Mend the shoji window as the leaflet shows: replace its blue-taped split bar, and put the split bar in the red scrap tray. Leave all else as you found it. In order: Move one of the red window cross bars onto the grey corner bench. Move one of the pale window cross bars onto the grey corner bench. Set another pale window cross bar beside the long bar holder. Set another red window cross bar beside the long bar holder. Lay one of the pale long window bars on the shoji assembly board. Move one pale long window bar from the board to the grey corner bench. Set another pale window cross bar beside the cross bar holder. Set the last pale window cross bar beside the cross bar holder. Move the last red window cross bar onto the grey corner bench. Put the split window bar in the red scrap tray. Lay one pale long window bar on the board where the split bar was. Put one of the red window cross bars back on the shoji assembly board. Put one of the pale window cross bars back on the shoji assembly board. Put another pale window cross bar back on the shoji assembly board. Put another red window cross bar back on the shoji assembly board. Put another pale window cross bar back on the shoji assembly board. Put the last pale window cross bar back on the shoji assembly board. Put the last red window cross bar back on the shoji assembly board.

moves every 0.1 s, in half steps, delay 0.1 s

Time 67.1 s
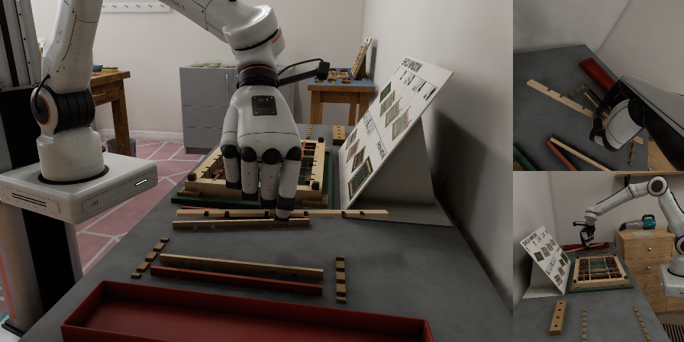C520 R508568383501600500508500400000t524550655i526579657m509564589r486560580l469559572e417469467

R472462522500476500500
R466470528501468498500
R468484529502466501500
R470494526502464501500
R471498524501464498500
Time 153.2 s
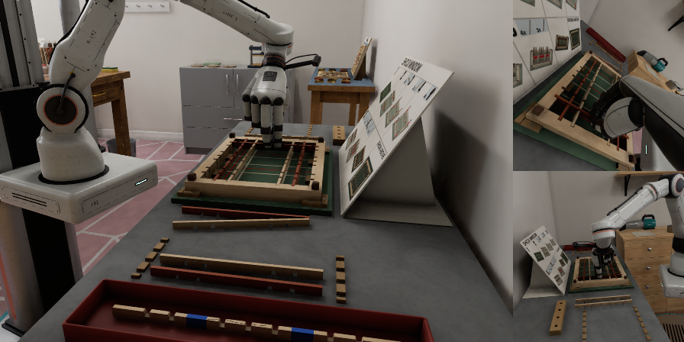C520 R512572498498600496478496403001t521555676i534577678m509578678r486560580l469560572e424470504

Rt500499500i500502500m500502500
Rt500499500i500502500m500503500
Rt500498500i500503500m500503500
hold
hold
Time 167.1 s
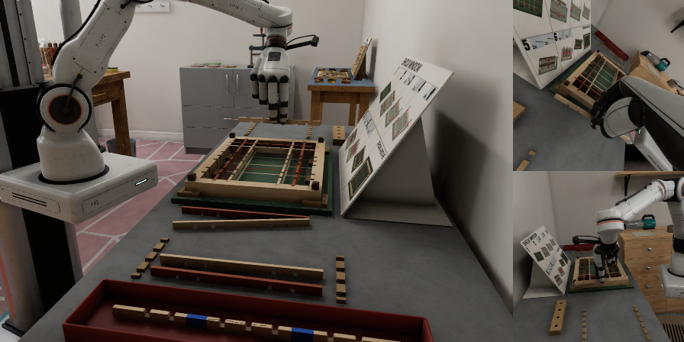C520 R516562524500600500484500401001t521556676i533578678m508578677r486560580l469560573e427475514

R476498394494502498500
R476498394
R477498389494502501500
R477498389494502501500
R479502398496502499500
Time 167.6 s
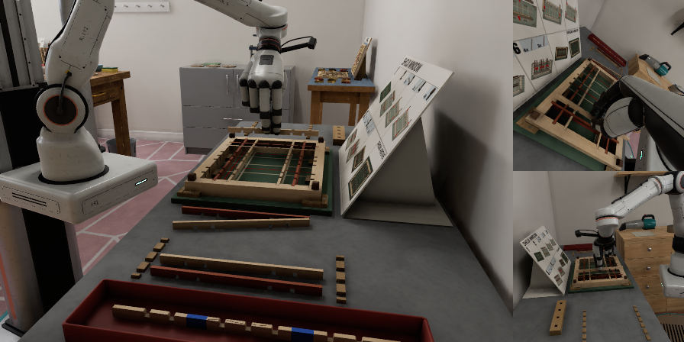C520 R510562491501600497483497402001t521556676i533578678m508578677r486560580l469560573e415466500

R479512408496502499500
R485520431
R492524463
R496518488
R498510499
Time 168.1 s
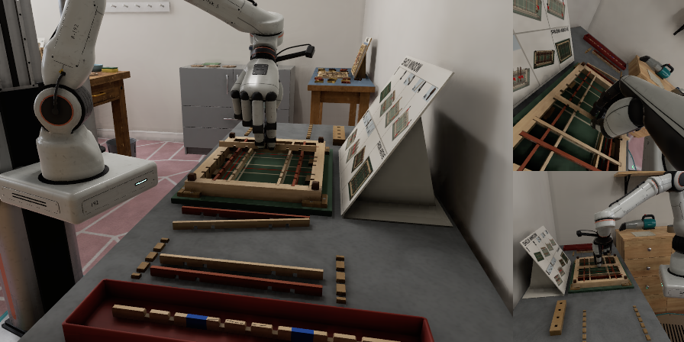C520 R507566476501600496482496402001t521556676i533578678m508578677r486560580l469560573e412464496

hold
hold
hold
R498502499
R499506497498502499500
R499508497
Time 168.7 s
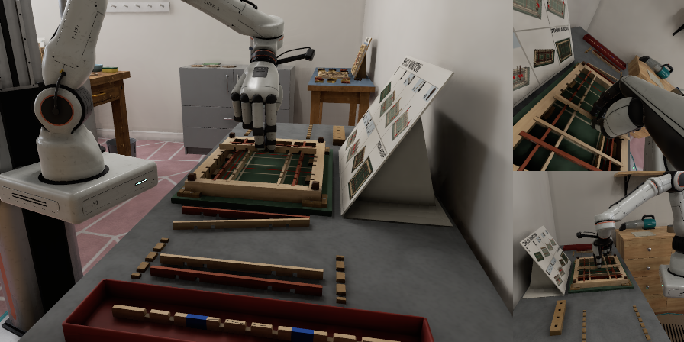C520 R507567476501600495482495402001t521556676i533578678m508578677r486560580l469560573e414464496

R499508497
R499506497
R501502496
R501502498
R500506500
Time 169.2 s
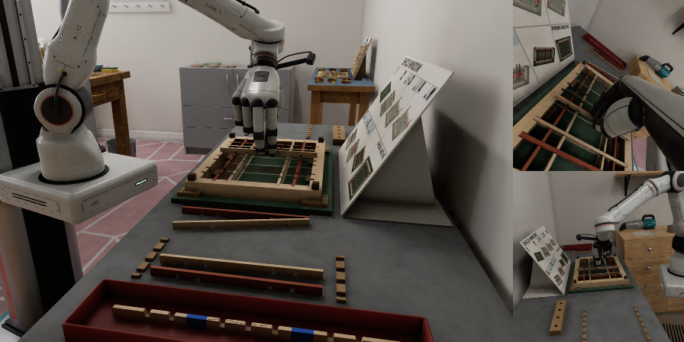C520 R507569476501600494481495402001t521556676i533578678m508578677r486560580l469560573e415465496

R497508501
R497508498
R498506499
R498504499t502513496m500494498r500501500
R498502499t501505498i499497499m500498499
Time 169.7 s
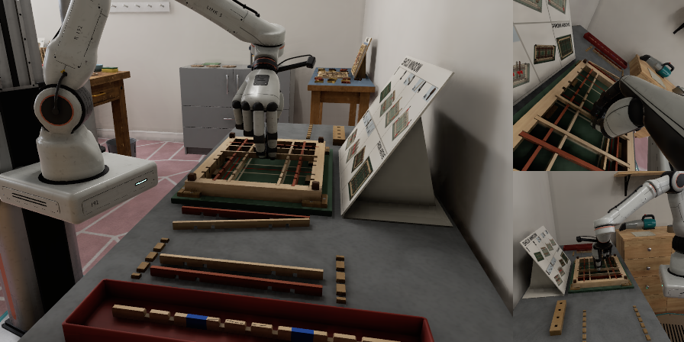C520 R507572476501600494481495402001t521556676i533578678m508578677r486560580l469560573e416465496

R497502498t500499500i500501500m500501500r500499500
Rt500499500r500499500
Rt500499500i500502500m500502500
Rt500498500i500502500m500502500
Ri500502500m500502500
Rm500501500
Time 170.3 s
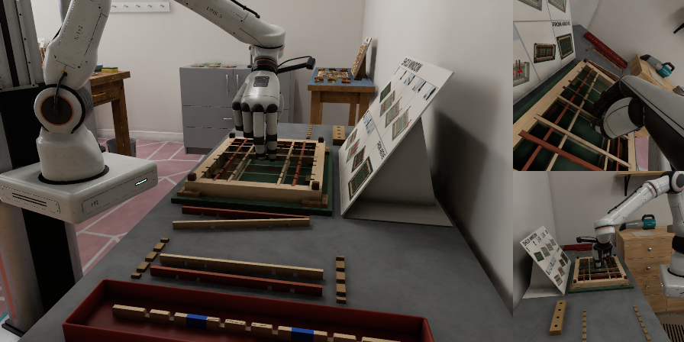C520 R507572476501600494481495402007t521553676i533581678m509581677r486560580l469560573e416465496

R498492499t500499500i500502500r500500504l501497503
R498482499t500499500m500501500r500499505l500498504
R497468491t500498500r500496506l501497508
R495460479r500498508l500499505
R492468448
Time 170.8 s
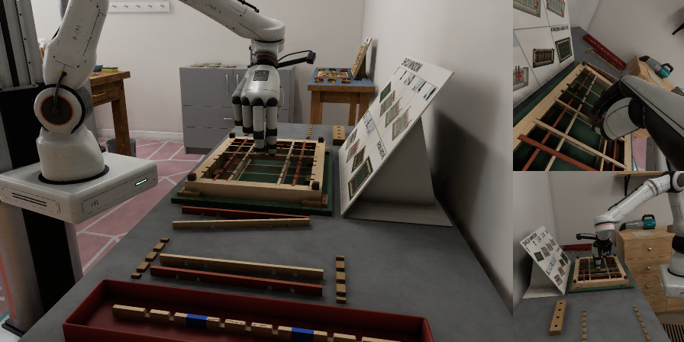C520 R507568475501600494481495402010t521551676i533583678m509582677r486557586l469556579e414465496

R488482416r500501505l501500502
R484494397r500500503l501500502
R484498394500500500500r500500503l501500502
R484498394l500500502
R485498392500500500500l500500502
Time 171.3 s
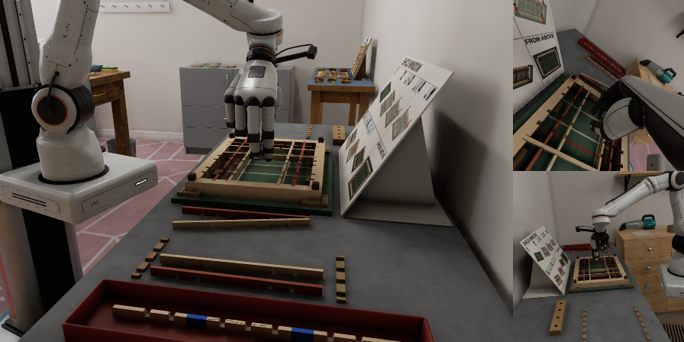C520 R504565451501600496481496402011t521550676i533583678m509583678r486557594l470556583e409463490

R485498395
R485498392
R484498394500500500500
R485498392
R485498392
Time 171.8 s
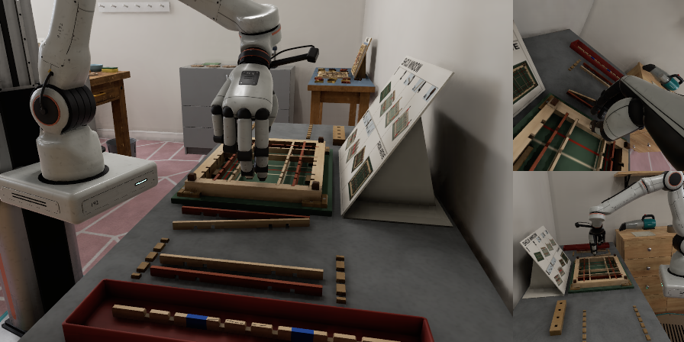C520 R501564422500600498481498402011t521550676i533583678m509583678r486557594l469556584e408463483

R486498393
R485498395497500501500
R485498392500500500500
R485498392
R485498395
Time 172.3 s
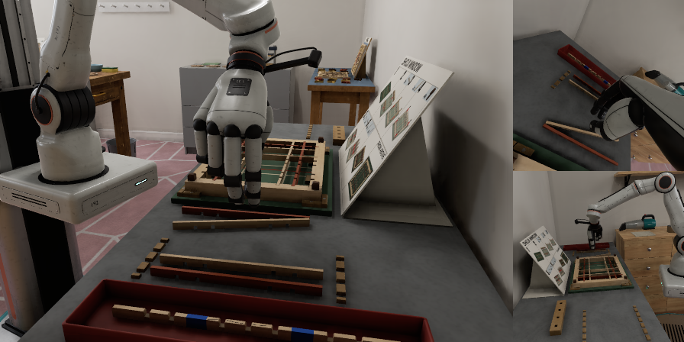C520 R497564393499600500482500402011t521550676i533583678m509583678r486557594l469556584e412465474

R485498395
R485500392
R487516403
R489534417498502499500
R492540445
